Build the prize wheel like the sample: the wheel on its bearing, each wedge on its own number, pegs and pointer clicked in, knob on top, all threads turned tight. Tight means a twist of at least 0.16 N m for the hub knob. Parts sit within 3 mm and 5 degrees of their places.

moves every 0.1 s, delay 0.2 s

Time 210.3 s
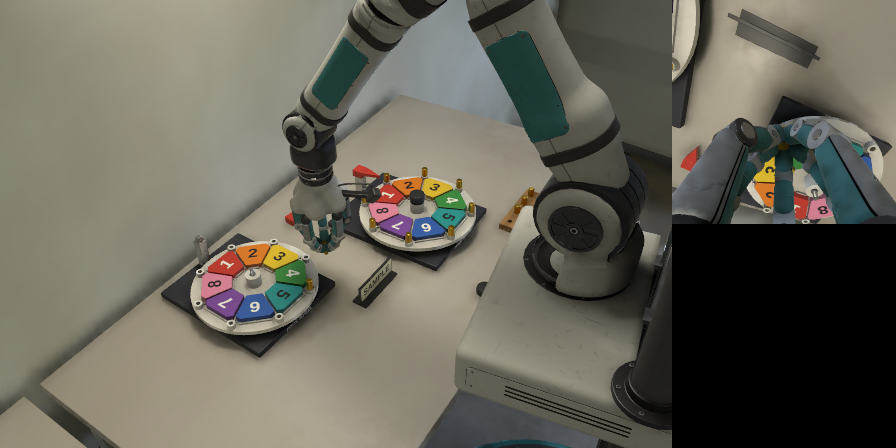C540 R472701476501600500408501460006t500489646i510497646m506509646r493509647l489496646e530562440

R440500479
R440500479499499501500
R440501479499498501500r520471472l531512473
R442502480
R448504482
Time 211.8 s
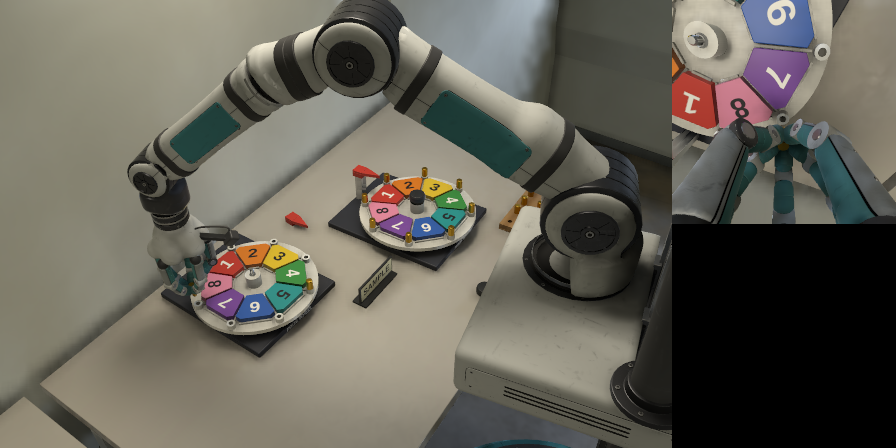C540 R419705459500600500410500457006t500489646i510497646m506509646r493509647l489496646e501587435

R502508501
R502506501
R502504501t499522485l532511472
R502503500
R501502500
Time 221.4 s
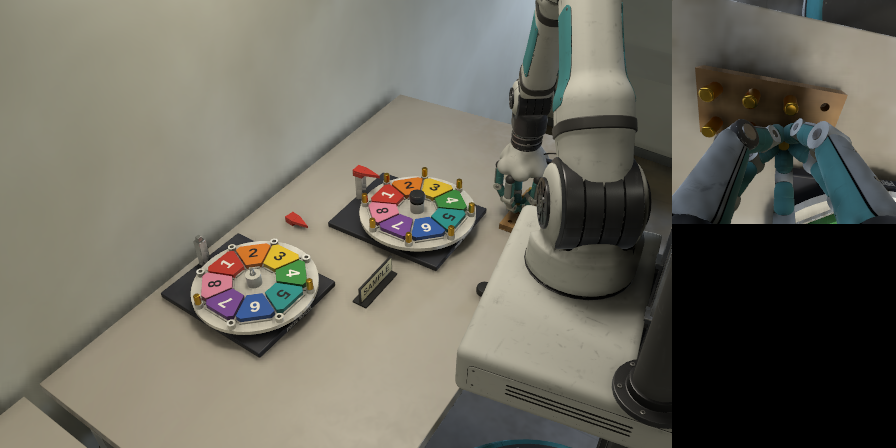C540 R580719522500600500402500482007t500490646i510497646m507509646r493510646l489497646e576568471

R488468497
R475460494
R458464491
R445474488500501500500
R439485487
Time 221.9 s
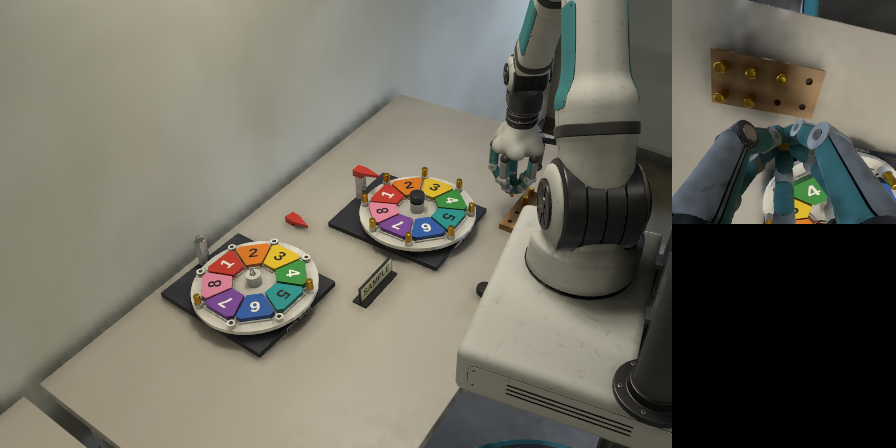C540 R572703521500600500402500482006t500490646i510497646m507509646r493510646l489497646e570559458

R437492488500502500500
R436497487
R435499487500502501500
R436500487
R436500487499502501500
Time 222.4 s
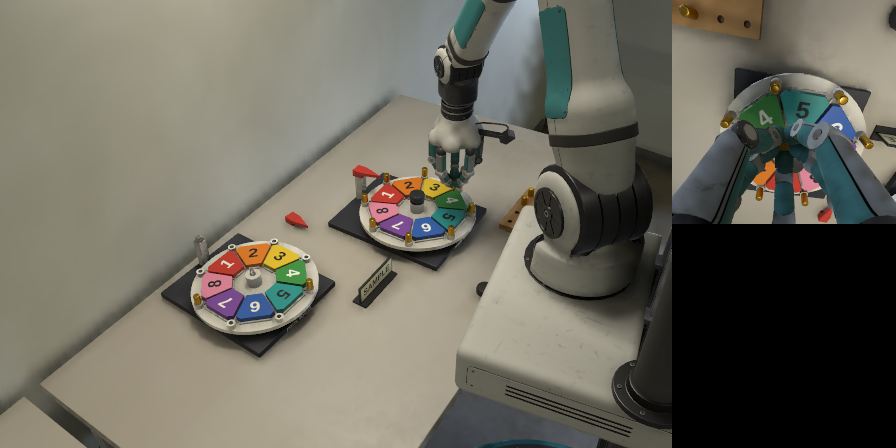C540 R537697515501600501401501484006t500490646i510497646m507509646r493510646l489497646e557557452

R436500487499502501500
R436500487500502501500
R436500487500502501500
R436500487500502501500
R436500487500502501500
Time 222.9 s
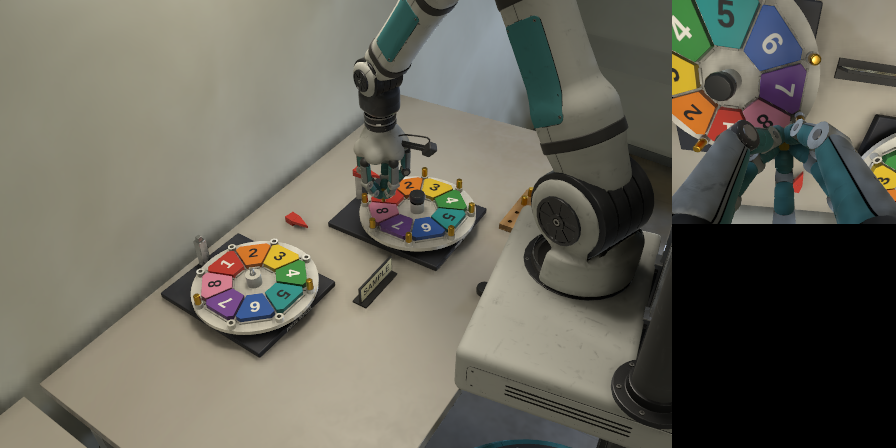C540 R501697509501600500401501488006t500490646i510497646m507509646r493510646l489497646e542562452

R436500488500502501500
R437500488500502501500
R437500487500502501500
R437501487
R438503487500501501500
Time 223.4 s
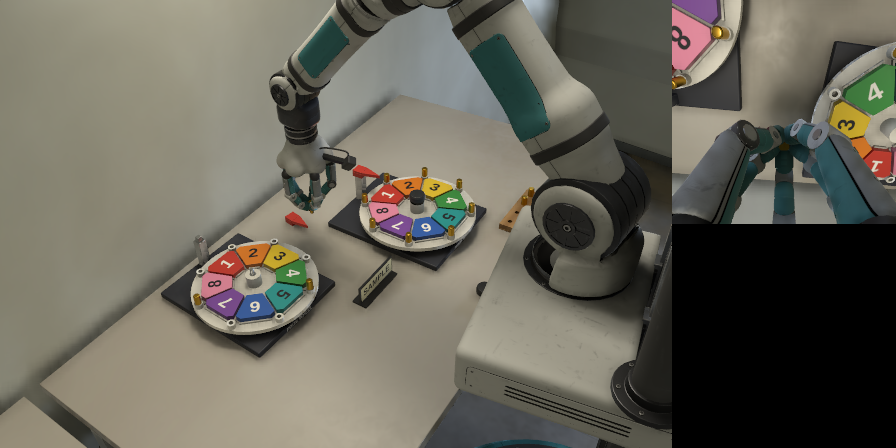C540 R465697503501600500400501492006t500490646i510497646m507509646r493510646l489497646e524572453

R441507488
R447511489500501501500
R464514492m479473473r519474474l531509474
R482514496
R494508500
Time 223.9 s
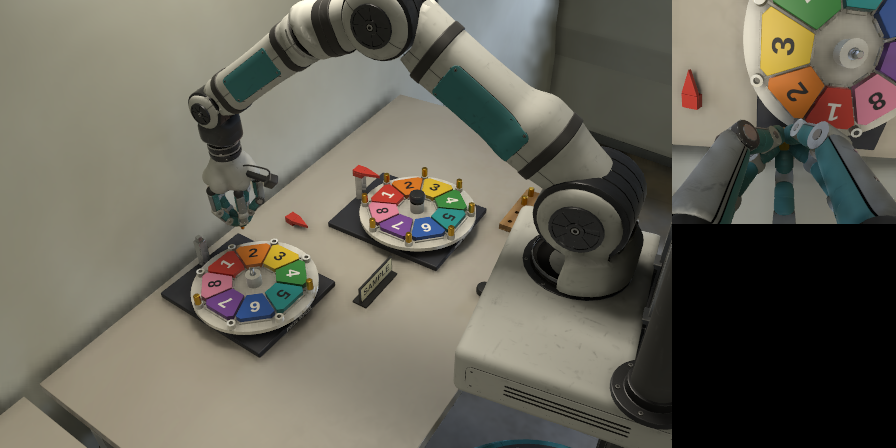C540 R433701498501600500400501494006t500490646i510497646m507509646r493510646l489497646e507588453

R500502501
hold
R502499500500500501500
R501499500
R501500501
